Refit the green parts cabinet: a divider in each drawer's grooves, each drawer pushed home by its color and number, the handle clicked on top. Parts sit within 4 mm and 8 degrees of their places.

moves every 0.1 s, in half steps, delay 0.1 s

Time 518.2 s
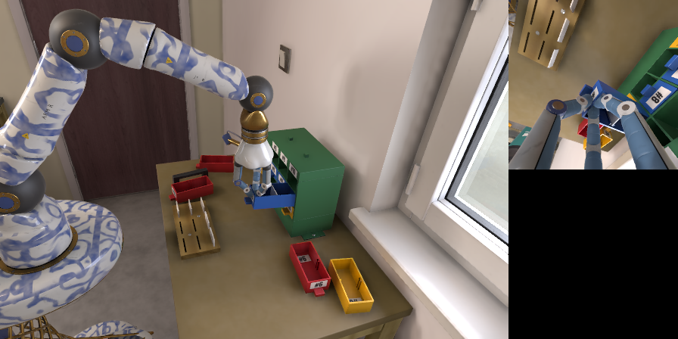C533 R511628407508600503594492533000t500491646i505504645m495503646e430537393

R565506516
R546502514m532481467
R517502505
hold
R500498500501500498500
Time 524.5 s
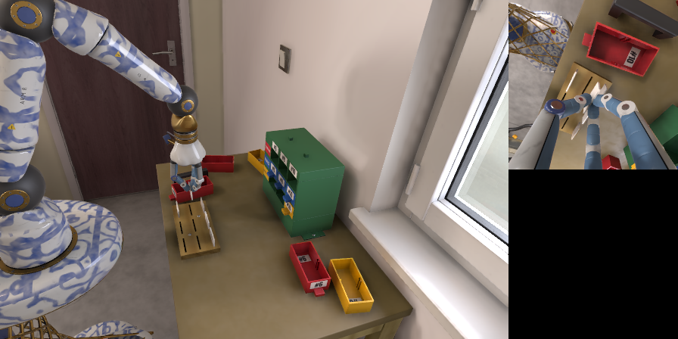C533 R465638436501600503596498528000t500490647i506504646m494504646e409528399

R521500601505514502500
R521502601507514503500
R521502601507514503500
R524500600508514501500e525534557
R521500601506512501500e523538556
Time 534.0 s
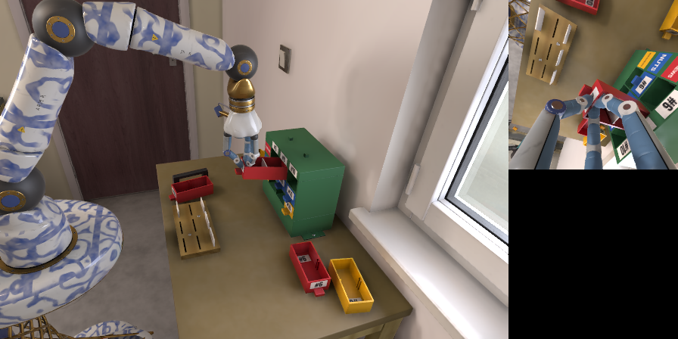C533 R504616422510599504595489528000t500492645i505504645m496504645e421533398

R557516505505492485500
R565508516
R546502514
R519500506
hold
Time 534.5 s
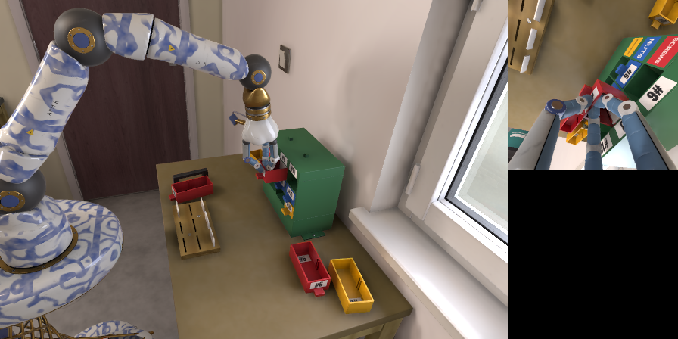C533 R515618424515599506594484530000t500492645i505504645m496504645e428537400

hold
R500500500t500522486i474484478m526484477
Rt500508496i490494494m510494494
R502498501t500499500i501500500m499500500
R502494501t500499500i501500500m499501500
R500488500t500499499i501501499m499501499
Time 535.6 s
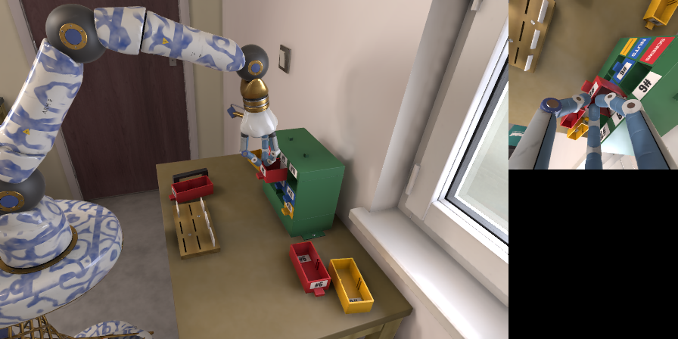C533 R512613423517598507594482530008t500487645i509507645m491507645e423534398

R453546484501500492500t500499501i503500502m496501501
R474568491502500495500t500499501
R503552499502500495500i501500500
R525520507503500493500i501500500
R556502518503500488500
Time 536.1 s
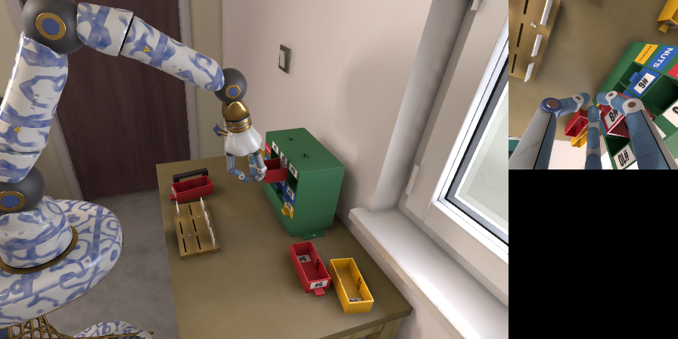C533 R508623421523597509592475529012t500485646i512506646m488507646e420532397

R578500526504500486500
R569502522503500488500i501503501
R541500511503500493500i501504501
R517500505i501505501m500501500
R505500502
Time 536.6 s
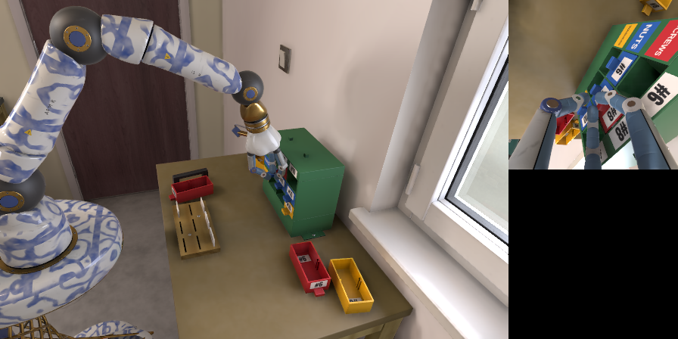C533 R521624426531595511590468529012t500485646i512503645m487505646e427537399

Ri501507502m500503501
Ri501508502
R500500500t500498500i503510503m498505501
R483496495i504511503
R460494491t500498500i504511503m498505501
R435500489498500504500i504508502m499502500
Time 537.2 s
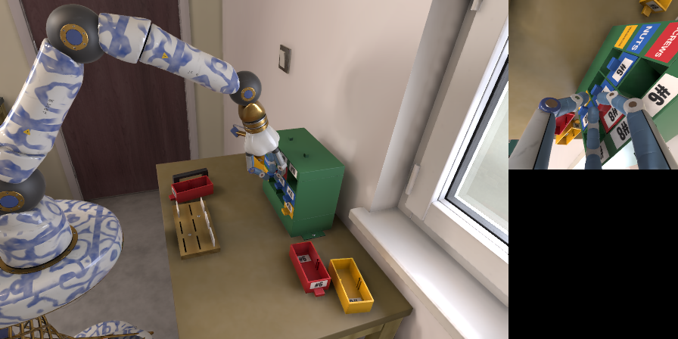C533 R517623425531594511590467529020t500484646i515512648m485510647e424534398

R416510492496500509500i501498499m500499499
R405520498496500514500i499495498
R403528501495500515500
R403532503495500515500i499497499m500499500
R403534503495500517500
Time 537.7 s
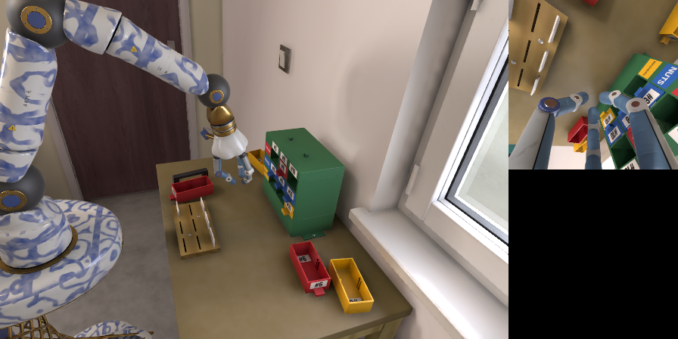C533 R493629424522597508593477530019t500483646i515510646m485509646e412528395

R403534503495500517500
R403534503495500517500
R404532504495500517500
R405532502495500517500
R411536503495500515500
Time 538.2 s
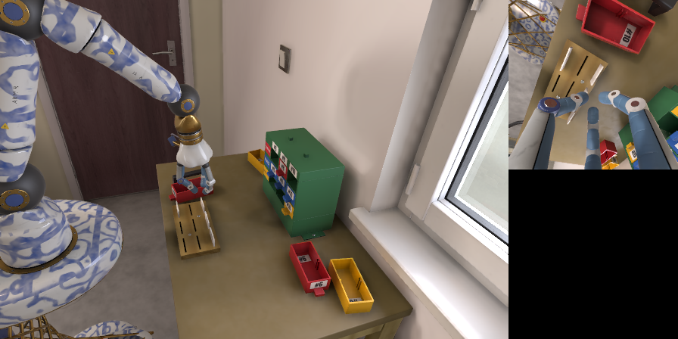C533 R467638425508600504595492530018t500483646i515509646m485509646e404525394

R420542502496500514500
R449550502496500509500
R478554501
R496544500
R498530499e515510520
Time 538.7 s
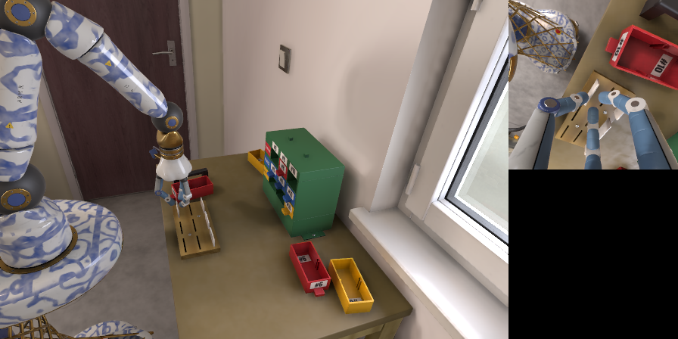C533 R455650426501600501595498530018t500483646i515509646m485509646e407527397

R500518500
hold
R500502500
R500500500
hold
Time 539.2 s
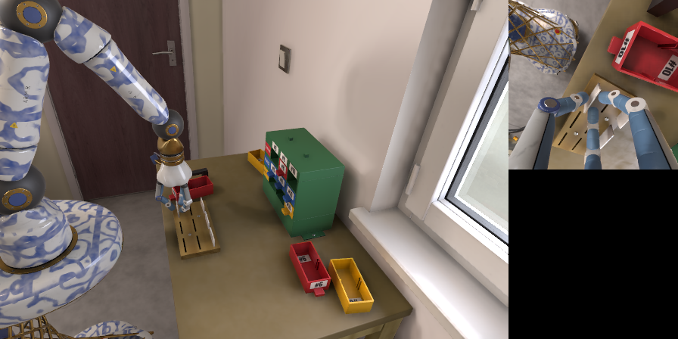C533 R455653426501600501595498530018t500483646i515509646m485509646e408528399

hold
R501500498502500501500t500505500i496498500m504498500
R499502497502498501500
Rt500505500i496498500m504498500
Rt500505500i496497500m504498500
Rt500505500i496497500m504498500
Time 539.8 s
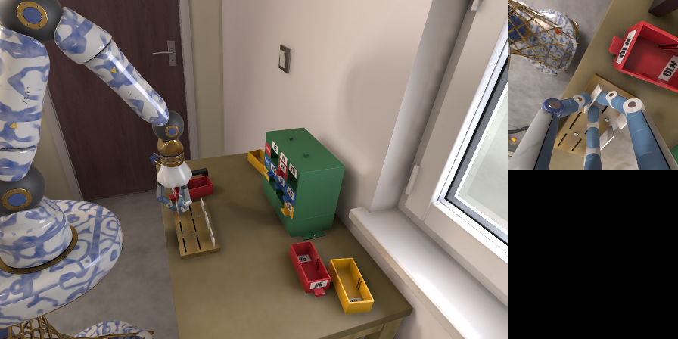C533 R455653425501600502595499531010t500488647i512507646m489507646e408528399

R500496500t500503500i496497500m504497500
R500482500t500499500i495497500m500499500
R499464502t500502499i498499499m501498499
R500440504t500509496i493495495m508495495
R503430512497498501500t500515492i488492490m515491490
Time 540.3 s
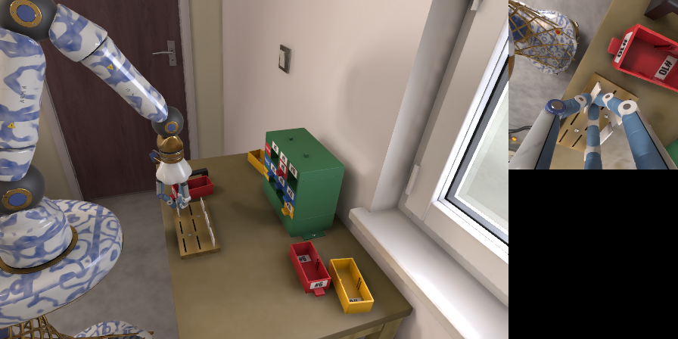C533 R455646426501600502595498531004t500490647i507505647m491505647e404526396

R509446543494492499500t500518490i484489488m518489487
R517470575490486498500m516489489
R520490594487484499500i484489489m516489489
R520500594487484499500
R518508584488484497500
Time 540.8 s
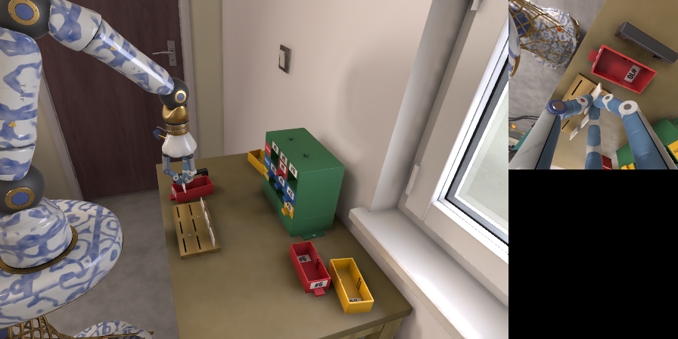C533 R459638442502600494592501540000t500492646i506505645m494505645e407529404

R513516569493488497500
R508522541496492498500
R503522514
R501516503
R500508500
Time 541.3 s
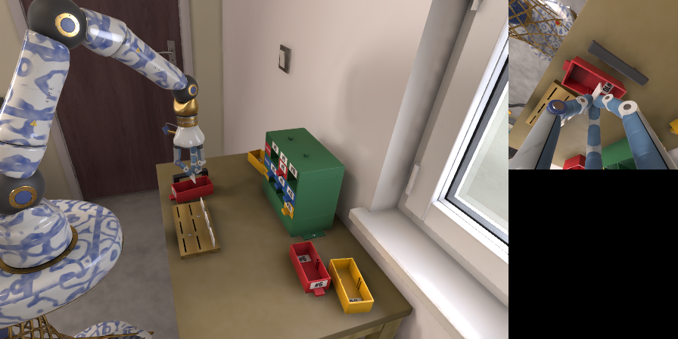C533 R461642454504599489588502547000t500492646i506505645m494505645e411534413

hold
hold
R500500500
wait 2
R501500498498500504500
R499504497497500507500
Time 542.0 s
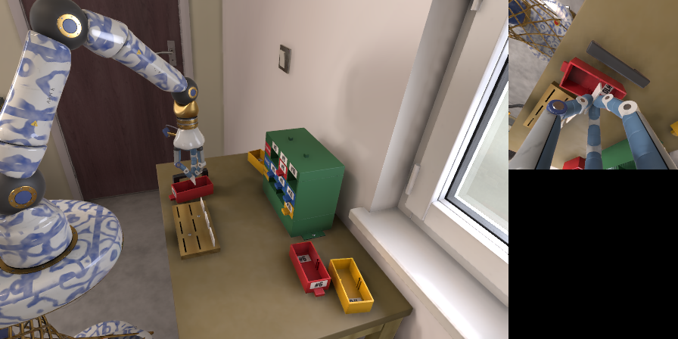C533 R461643454503599489588503547000t500492646i506505645m494505645e412534413

R500508500
R500508500
R497508501
R498508504502502501500
R500512500508502506500
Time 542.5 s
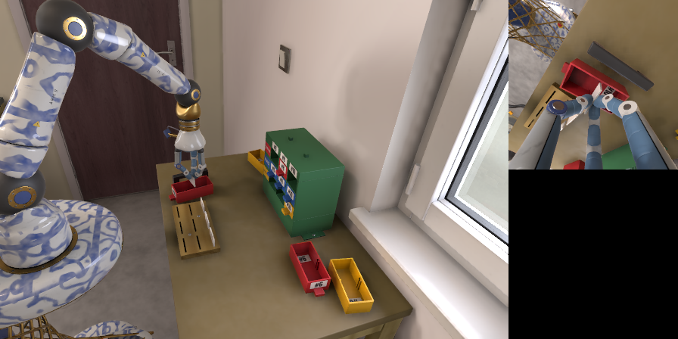C533 R461645454501599488588505547000t500492646i506505645m494505645e413535415

R502520495516500507500
R504530491518500504500
R501536494518500495500
R500534496516500483500
R497526497514500478500
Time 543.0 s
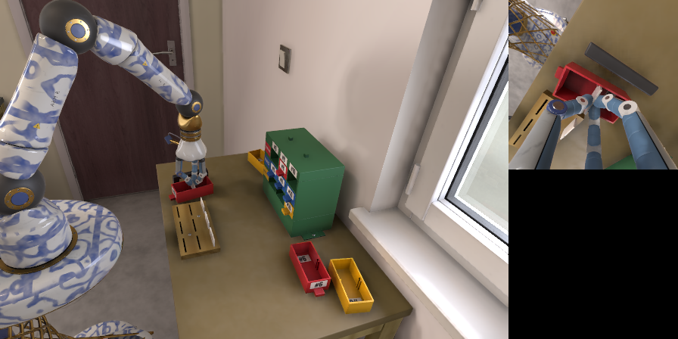C533 R462653453503600503588496547000t500492646i506505645m494505645e415534411

R496514498509500484500
hold
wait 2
R500504500t500512493i487490490m513490490
R500502500t500504496i495495495m505495495
Rt500494500i505501500m495500500
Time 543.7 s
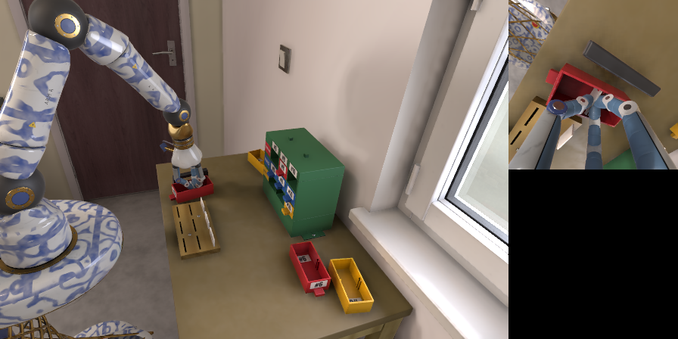C533 R461654453510599507588488547001t500491646i506506645m494506645e413533410

R500500500t500491501i509503502m491503502
R500490500t500491501m490503502
R500480500i507502502m490503503
R498470499t500498500i506501501m492502502
R493466497t500501500i502500500m498501500
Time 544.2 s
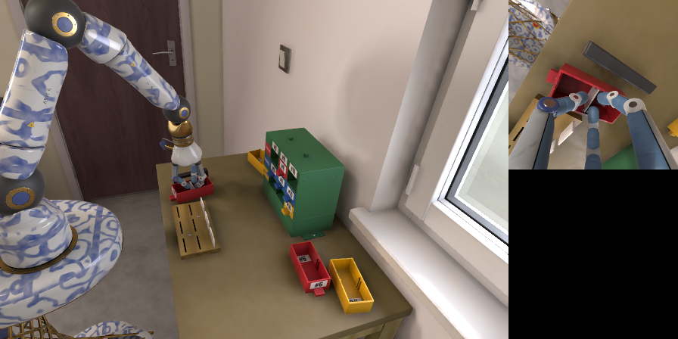C533 R461649453510599507588488547020t500482646i515508647m483509647e411532409

R473476486501500498500t500501500m501500500
R453492473i499500500
R444504469499500497500
R450510474
R470514485
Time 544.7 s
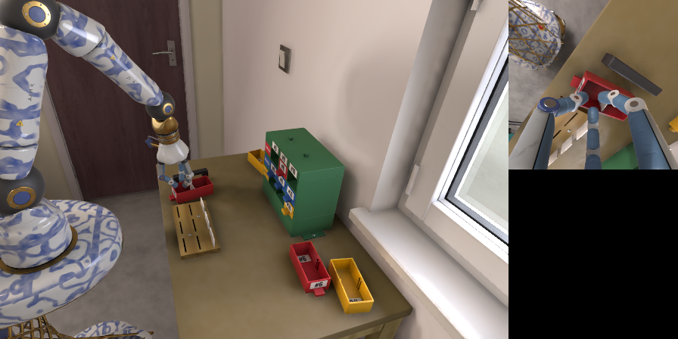C533 R450648447512599507587486547019t500483646i515508647m485509647e403527403

R488514493
hold
hold
hold
R501510498500498500500t500505500i495497500m505497500
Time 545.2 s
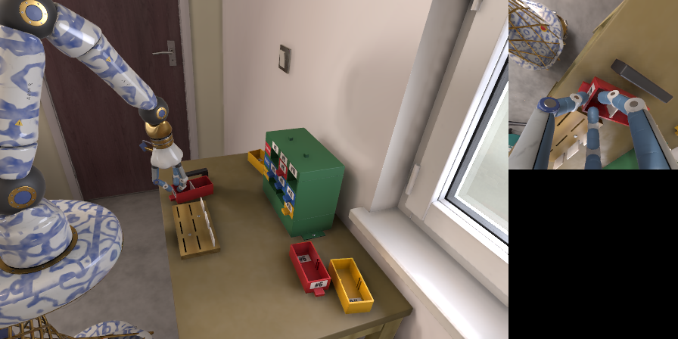C533 R449650446511599507587487547018t500483646i515508647m485509647e403527403

R500520496502496501500
R500520496502496501500t500505500m506497499
R501512498t500505500i495497499m506497499
R500506500t500505500i495497500m505497500
R500504500t500499500
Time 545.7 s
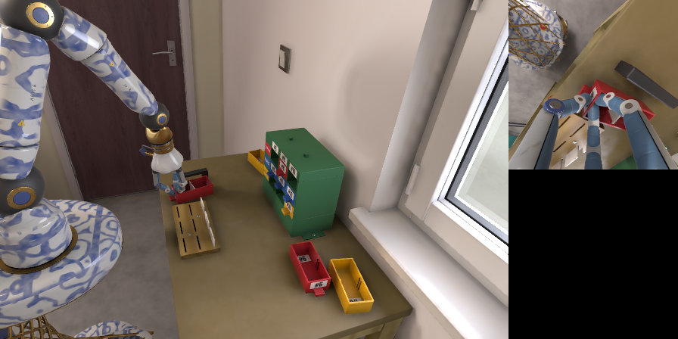C533 R449654446511599508586487549003t500489647i508505647m493505647e405528404

Ri496497500m504496500
R500496500t500508496i492494494m508494494
R500474500t500521489i478487482m521487482
R503448499t500530480i468482468m532481468
R508426491t500531478i466480465m534480465
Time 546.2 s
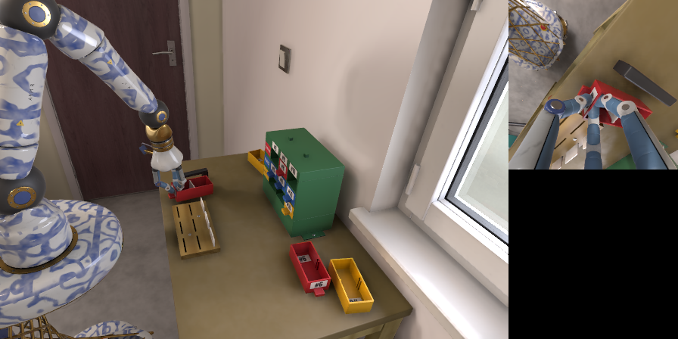C533 R449649446511599508586487549000t500491646i505504646m495504646e403527401

R520414480499502502500i467480466m533480466
R544426460498502504500
R562446442495502507500
R573460434495502507500t500528480
R576462431495504507500
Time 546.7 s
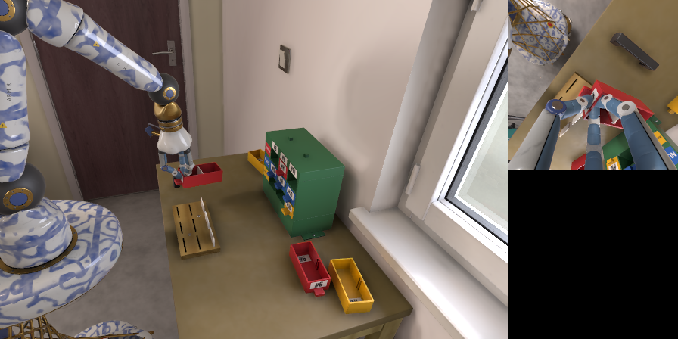C533 R461631434507600506587491548000t500492645i505505646m495505646e399524392

R574462430497504507500
R576462431498504505500
R576462431496504505500
R574462432496504505500
R574462432495504507500
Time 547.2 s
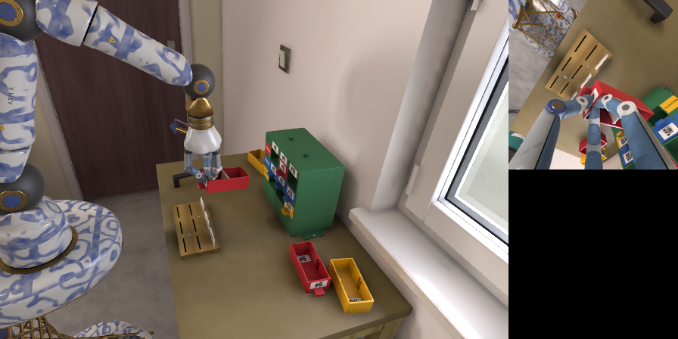C533 R483620414500600502590499544000t500492645i505505646m495505646e408526392

R574464432495502507500
R577466438496502505500
R576470446497504503500
R563480471
R547490492
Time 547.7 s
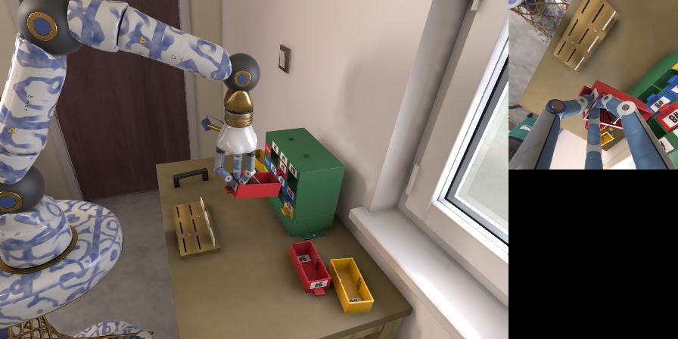C533 R499613401496600500591504542000t500492645i505505646m495505646e422532392

R527496503498500499500
R513498501e510508511
hold
R499500502
hold
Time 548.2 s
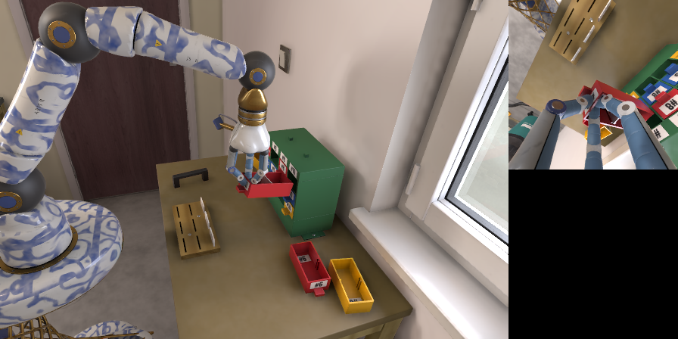C533 R503613401496600499591504542000t500492645i505505646m495505646e426534394

hold
R503502503502500495500
R505504504505502489500
R507502503504502491500
R508498501
R512494499502502496500
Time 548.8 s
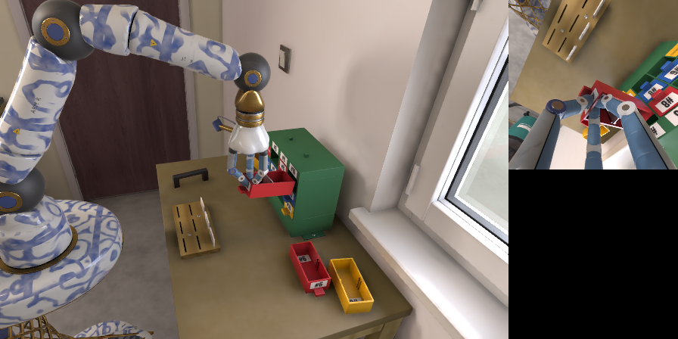C533 R505613402501600501591498541000t500492645i505505646m495505646e424534394

R508492497502506495500
R507502503505510489500
R511516516506512485500
R520522524508514482500
R529522528506512481500
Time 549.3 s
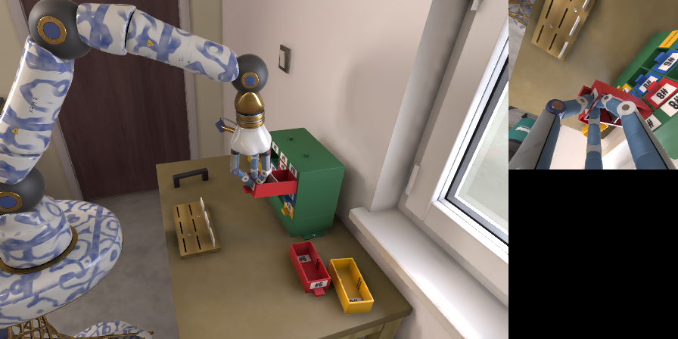C533 R508616405512599505594487533000t500492645i505504646m495505646e422532394

R549516528504508486500
R563508525503504493500
R547504516
hold
R500498500501498498500
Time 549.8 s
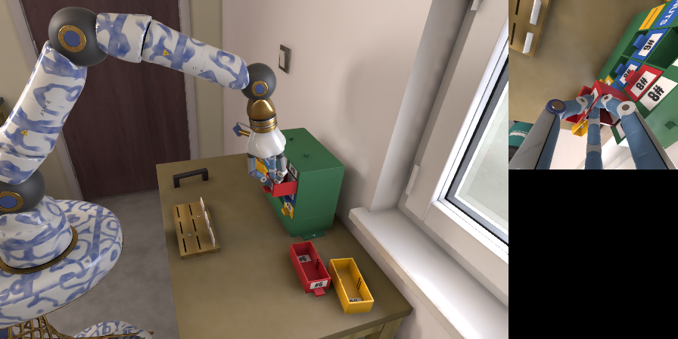C533 R519618410518598507594481529000t500492645i505504646m495505646e429537396

hold
hold
Ri468480467m532480467
R502498501t500521486i476484477m525484477
Rt500506496i493494493m507494493
R502496501t500495501i506502500m494502500
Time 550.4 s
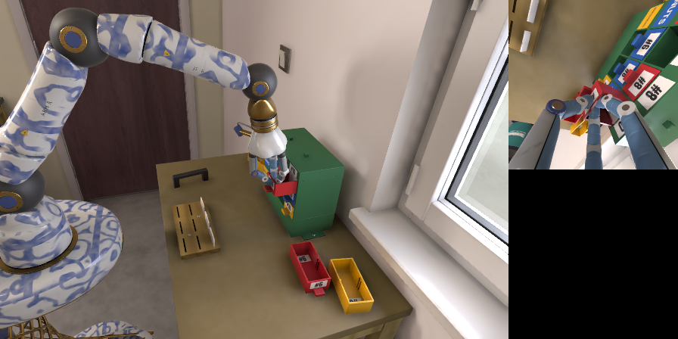C533 R519618410519598507593480529000t500491646i505505646m495505646e429537396

R500488500t500493501i508503501m491503501
R498480499t500493501i509503501m491503501
R493474497i507502501m493502501
R486474496t500499500i502501500m498501500
R465492489501500498500t500501500m501500500
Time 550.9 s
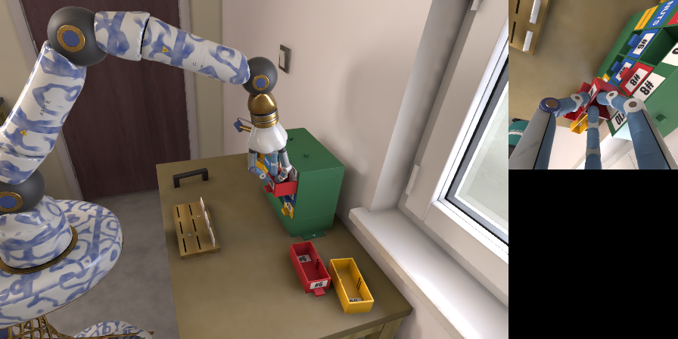C533 R518614409519598507593480530017t500483647i514508646m486508646e426535395

R450514485
R454544484501500498500i499499500
R476566490499498497500
R503550497500498496500
R525518507503500493500
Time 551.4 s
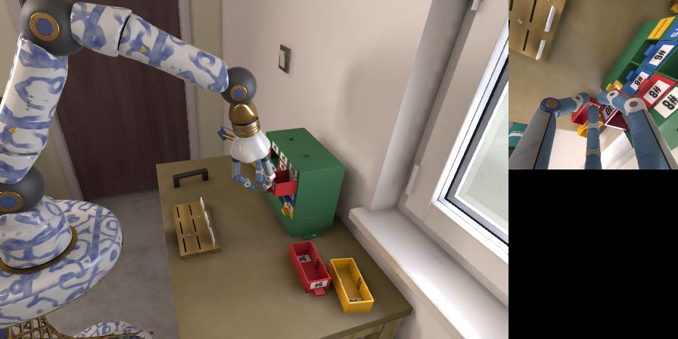C533 R511623406522597508592477530015t500485647i513507646m487508646e421532394

R556502518505502489500
R578502526504500486500
R569502522503500488500i499502501
R541500511504500491500i500503501m500501501
R515500505
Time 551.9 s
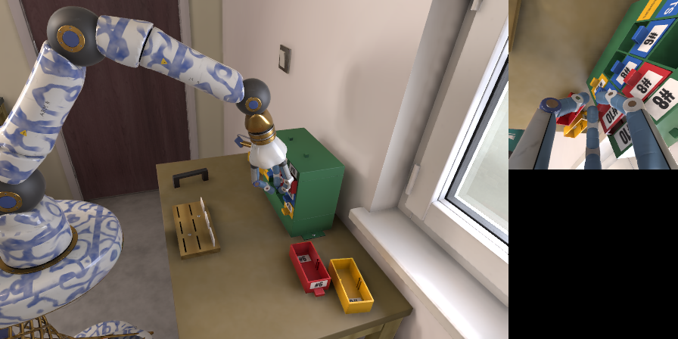C533 R525624411530595511590468529013t500485647i513505646m487507646e429537396

R505500502i500504501m500502501
hold
Ri500506502
R500498500i500507502m501504501
R485496495i500508502
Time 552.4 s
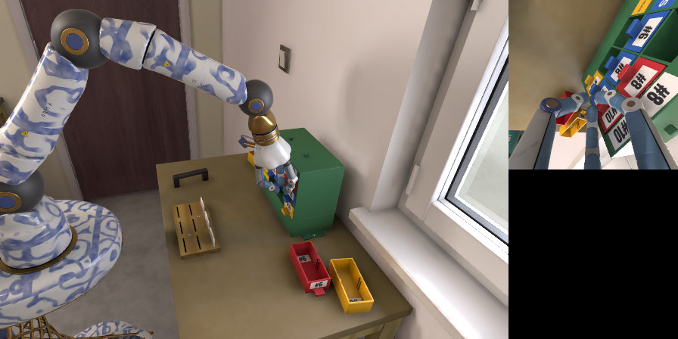C533 R525623411531594511590467529013t500485647i513505647m487506647e429537395

R465492489i500508501m501504500
R438490482i500506500
R419490475i500498499m500499499
R410494471i500496499m499498500
R408498471
